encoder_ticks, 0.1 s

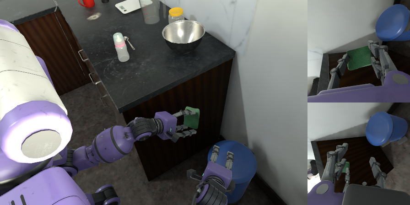R joints 32 23 -2 114 -139 59 -102, 591 -92 670, 60 52 -60, -58 -23 -78, 77. L joints 26 3 -9 121 -19 -53 127, 597 112 698, 87 1 -48, -46 -32 -83, 67. Torso joints 310. Camera 281 -356 1475, 23 63 -75, 87 -47 -13
2409,2313,2022,3341,469,2714,885,77,2343,2077,1951,3421,1827,1447,3494,67,310

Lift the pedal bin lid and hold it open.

2403,2295,1998,3317,408,2676,866,76,2385,2090,1955,3347,1861,1414,3489,66,310
